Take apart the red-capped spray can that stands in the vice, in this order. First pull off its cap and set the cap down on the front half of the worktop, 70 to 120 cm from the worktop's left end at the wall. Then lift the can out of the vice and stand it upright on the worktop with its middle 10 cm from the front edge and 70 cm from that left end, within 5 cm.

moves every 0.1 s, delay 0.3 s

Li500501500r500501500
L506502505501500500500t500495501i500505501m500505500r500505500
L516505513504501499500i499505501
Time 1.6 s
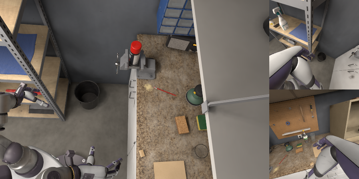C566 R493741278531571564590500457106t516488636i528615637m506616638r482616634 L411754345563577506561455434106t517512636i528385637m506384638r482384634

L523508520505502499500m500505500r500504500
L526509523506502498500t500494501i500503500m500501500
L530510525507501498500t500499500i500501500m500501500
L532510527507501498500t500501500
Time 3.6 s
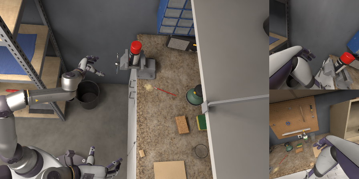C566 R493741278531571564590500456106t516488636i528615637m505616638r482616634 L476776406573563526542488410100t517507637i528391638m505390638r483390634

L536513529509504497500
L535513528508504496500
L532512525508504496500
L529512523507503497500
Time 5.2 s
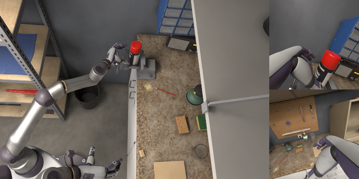C566 R493741278531571564590500456106t516488636i528615637m505616638r482616634 L513789437583548530526515405100t517507637i528391638m505390638r483390634

L521506508503501497500t500497500i500504500m500504500r500505500
L518506506t500497500i500501500m500501500
L515506505502500498500t500485501i500507501m500504500
L511503504502500498500t499500500i500499500m500501500
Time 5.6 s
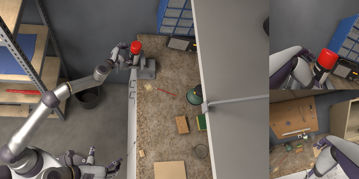C566 R493741278531571564590500456106t516488636i528615637m506616638r482616634 L519791439584546530525517405090t517502637i527396638m506395638r483395634

L508504503t500491500i500506500m500504500
L504501501501500499500t500505499i500499499m500499500
Lt500504499m500499500
Lm500499500
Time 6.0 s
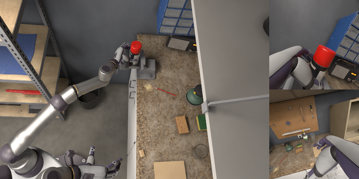C566 R493741278531571564590500456106t516488636i528615637m506616638r482616634 L525793442585543531525518405080t516495638i527399639m506398638r484398634

L501500500
hold
hold
Lt500496500i500503500m500503500r500503500
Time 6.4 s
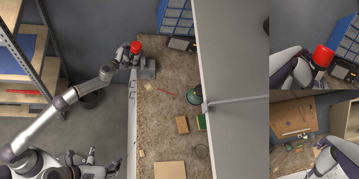C566 R493741278531571564590500456106t516488636i528615637m505616638r482616634 L526793442585542531525519405082t516498637i527399638m505398638r484398634

Lt500491500i499509500m500508500r501508500
Lt500487500i499512500m500512500r501512500
Lt500488500i499512500m500512500r501512500
Lt500489500i500498500m500512500r501512500
Lt500495500i500503500m500501500r500503500
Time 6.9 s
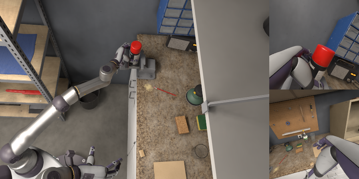C566 R493741278531571564590500456106t516488636i528615637m506616638r482616634 L526793442585542531525519405076t516495637i527403638m506402638r484401634

Lt501480498i499513499m500504499
Lt502466493i498523497m500510497r500498500
Lt503462491i498525497m500512497
Lt503461490i498527496m500514497r500501500
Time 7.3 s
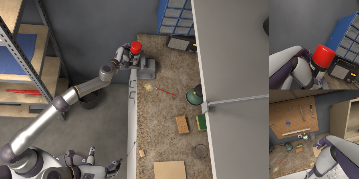C566 R493741278531571564590500456106t516488636i528615637m506616638r482616634 L526793442585542531526519405063t517487637i526406638m505410639r485414634

Lr500503500
Lt502461490
hold
L500500500
hold
R503501502500499500500t500505501i500495501m500495500r500495500 L500497501
R510502504500497501500 L500492501500502500500
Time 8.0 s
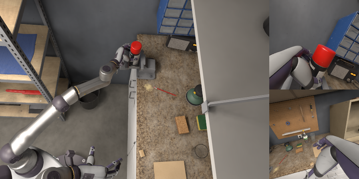C566 R493741278531571564590500456106t516488636i528615637m506616638r482616634 L526793442585542531525518405060t517485637i526407638m506410638r485415634

R515503506500496501500m500495500r500495500 L500485499501504499500m500515497r500506499
R517503507500495501500t500506501i500498500m500499500r500498500 L499478498502504498500
R519504509500494501500t500501500i500499500m500499500 L498474495502505499500
R521504509500494501500t500499500 L499470488501507500500
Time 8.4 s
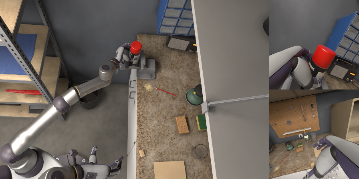C566 R495742279529571564591501458103t517492637i528611638m505612638r483612634 L526792442585543530524518405060t514485637i526408638m506410638r485415634

R522505511500494501500 L500470481500508500500t506460490
R524505512500494501500 L505476473499510501500
R525505512500494500500 L509482468499511502500
R525506511500494500500 L511489464498512502500
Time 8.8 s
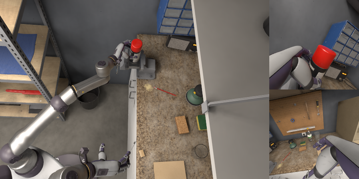C566 R504744284521572566594502467100t517493637i528609638m506610638r483610634 L526780438589541522515520403060t514486637i526408638m506411638r485416634

R526507513500493500500 L512494460498513502500t506460490r500503499
R526506513501493500500 L513498459499514502500
R526506513501494500500 L514501458499514502500
R526507514501494500500 L514504456499513502500r500504500
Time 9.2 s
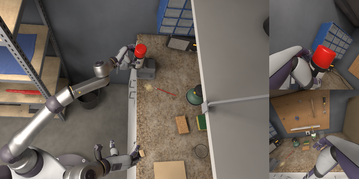C566 R514747290513573567597504477100t517493637i528609638m506610638r483610634 L531774423590543505497518402060t515486637i526408638m506411638r485417634

R526507514501494500500 L514506456499513501500
R526507514501493500500 L514508455499513500500
R526508514501493499500 L514509455500512500500t506459489m500514496r500502500
R525508514502494499500 L513509457500511500500
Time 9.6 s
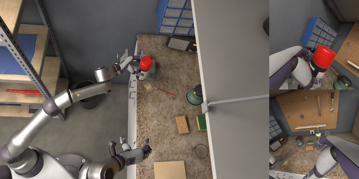C566 R525750296506573569599505487100t517493637i528609638m506610638r483610634 L538775403588545487478517404060t515486637i526408638m505411638r485417634

R525508515502494499500 L513509456500510499500
R525508515502494499500 L513511456500510499500
R524509515502494499500 L513511456500509499500
R524510516502494499500 L513511456500508499500
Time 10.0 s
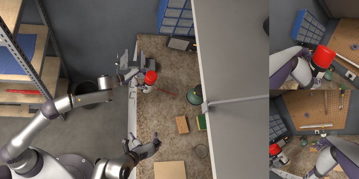C566 R536753303498571570600504498100t517493637i528609638m505610638r483610634 L545779384585544472462517409060t516486637i526408638m506411638r485417634

R524510516502494499500 L512510456500507499500
R523510516502495499500 L512511459500507499500
R521510516502496498500 L511511464500506500500
R521511517502495498500 L510512466500506500500
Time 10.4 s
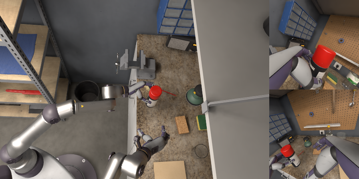C566 R546757310492569571600503508100t517493637i528609638m505610638r483610634 L552784364582543461450518415060t516486637i526408638m506411638r485417634

R519511517502495498500 L508512471500505499500
R518511516502496498500 L506512479500504500500
R516511516502496499500 L504512486500503500500
R514511515502496499500 L502512492500503500500
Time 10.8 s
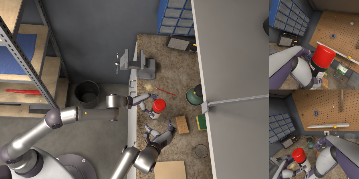C566 R555762318487568573599501517100t517493637i528609638m505610638r483610634 L558789348578542454443519420060t516486637i526408638m506411638r485417634

R512509513502496498500 L500508496
R509508511502496498500
R507506509502497499500
R505505506502497499500
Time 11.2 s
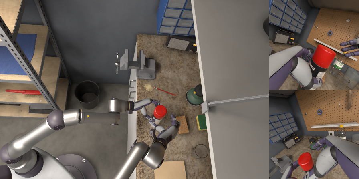C566 R561766325484566574597498523100t517493637i528609638m505610638r483610634 L559795343576542451440519423060t516486637i526408638m506411638r485417634

R502503504
hold
hold
hold
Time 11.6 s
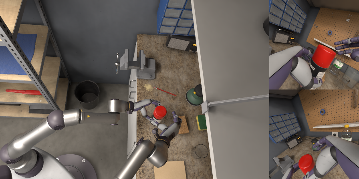C566 R564769329481564575596496528100t517493637i528609638m505610638r483610634 L559795343576542451439519423060t516486637i526408638m506411638r485417634

R500499500500499500500
hold
R500500500500500500500 L500499499
hold
hold
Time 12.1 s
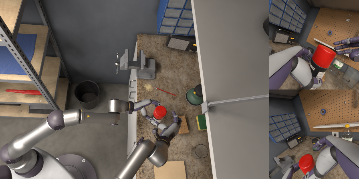C566 R564769329481564574596495529100t517493637i528609638m506610638r483610634 L559795343576542451439519423060t516486637i526408638m505411638r485417634

hold
R500506505t500505500i500496500m500495500r500495500
R499511510500499500500
R498515514i500496500m500495500r500495500
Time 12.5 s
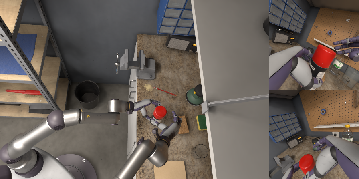C566 R564769329481564574596495529100t517493637i528609638m506610638r483610634 L559795342576542451439519423060t516486637i526408638m505411638r485417634

R498516515500499500500t500504500i500497500m500495500r500496500
R498516515t500501500i500501500m500499500
R498512512500499500500t500509501i500496500m500497500
R498508509t500501500i500499500m500499500
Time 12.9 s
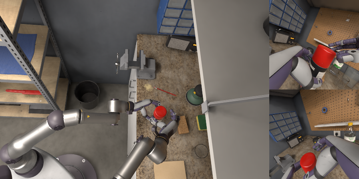C566 R563773333480564574595495530091t517498637i527605638m506605638r483605634 L559795342576542451439519423060t516486637i526408638m505411638r485417634

R499505506t500504500i500498500m500498500
Rt500513500i500494501m500495500
R500501500t500501500i500499500m500499500
Rt500495499m500501500
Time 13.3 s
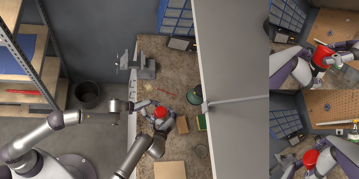C566 R562778338479564574595496531082t517503638i527602638m505602638r484603634 L559795342576542451439519423060t516486637i526408638m505411638r485417634

hold
R500500500t500500499i500500499m500497500r500497500
Rt500508500i499494500m500490500r501492500
Rt500513500i499489500m500488500r501488500
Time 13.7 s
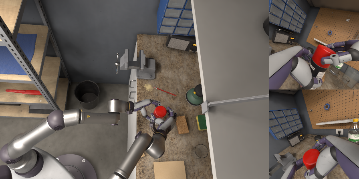C566 R562779339479564574595496531080t517504637i527601639m505601638r484603634 L559795342576542451439519423060t516486637i526408638m506411638r485417634

Rt500512500i499488500m500488500r501488500
Rt500511500i499490500m500488500r501488500
Rt500497500i499493500m500500499r501489500
Rt501514499m500496499r500497500
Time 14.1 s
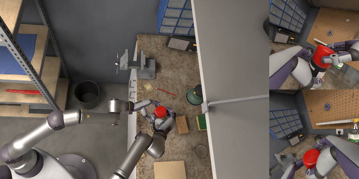C566 R562779339479564574595496531067t517510637i526595638m505592638r484595634 L559795342576542451439519423060t516486637i526408638m505411638r485417634

Rt502530495i499487498m500492498r500501500
Rt503542490i499481496m500488497r500503500
Ri498480496r500497499
Rt503540489i498477495m500484496r501493499
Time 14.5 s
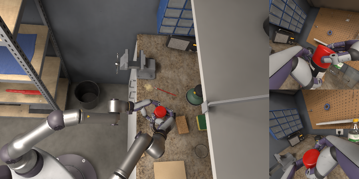C566 R562779339479564574595495531060t517512637i526588639m506589638r485584634 L559795342576542451439519423060t516486637i526408638m506411638r485417634

Rt503540490
hold
R500500500500500501500
R501499500499500503500
R502499501498500505500
R503499501498500507500
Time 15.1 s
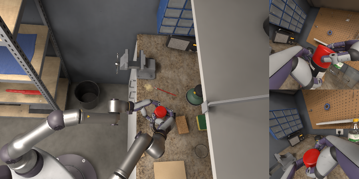C566 R562779339479564574595496531058t517514637i526588638m505589638r485583634 L559795342576542451439519423060t516486637i526408638m505411638r485417634

R503498501499500508500 Lt506460489m500513497r499501500
R503498501499500508500
R503499501498500508500
R502499501498500507500 Lt502460489r499500500
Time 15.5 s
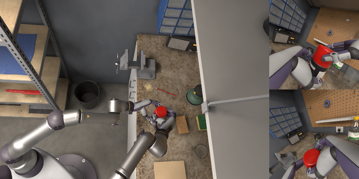C566 R563779339475565572595501531058t516514637i526587638m506589638r485584634 L559795342576542451439519423060t517486637i526408638m505411638r485417634

R501500501498500505500
R500500500499500503500
R500500500 Lr500502499
hold
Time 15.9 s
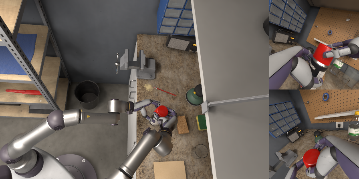C566 R564778339467563570594514531058t517514637i526587638m506589638r485583634 L559795342576543451439518423060t518486637i526408638m505411638r485417634

Lr500503499
Lr500504500
R499495500
R498489499
R497480497500501499500t503541489i498478496m500485497r500494499 Li498526496r499500500
